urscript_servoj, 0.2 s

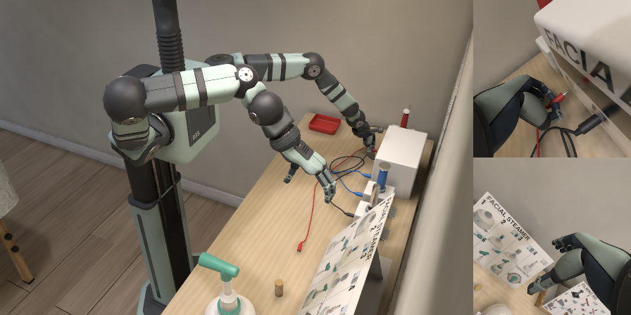R joints 152 31 50 100 61 -17 -24, 530 -188 451, 0 0 -100, 100 0 0, 81, tips 13 -10 103, 18 89 104, 3 90 105, -11 90 102. L joints 95 36 2 61 17 -3 55, 527 571 30, 32 -15 -93, 1 -99 16, 1, tips 14 -29 90, 16 -47 92, 5 -38 53, -9 -36 47. Torso joints 811. Base. Camera 752 -859 1073, -40 68 -61, 88 48 -4
servoj([2.6583, 0.5411, 0.8778, 1.7508, 1.0609, -0.2907, -0.4178]) # right
rq_move(0) # right
set_thumb([0.013, -0.010, 0.103]) # right
set_index([0.018, 0.089, 0.104]) # right
set_middle([0.003, 0.090, 0.105]) # right
set_ring([-0.011, 0.090, 0.102]) # right
servoj([1.6601, 0.6369, 0.0272, 1.0590, 0.3042, -0.0477, 0.9666]) # left
rq_move(252) # left
set_thumb([0.014, -0.029, 0.090]) # left
set_index([0.016, -0.047, 0.092]) # left
set_middle([0.005, -0.038, 0.053]) # left
set_ring([-0.009, -0.036, 0.047]) # left
set_torso([0.811])
set_base([0.000, 0.000, 0.0000])

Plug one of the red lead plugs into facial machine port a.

servoj([1.6401, 0.6273, 0.0347, 1.0199, 0.3050, -0.0723, 0.9692]) # left
rq_move(255) # left
set_thumb([0.018, -0.050, 0.075]) # left
set_index([0.021, -0.026, 0.074]) # left
set_base([0.000, 0.000, 0.0004])
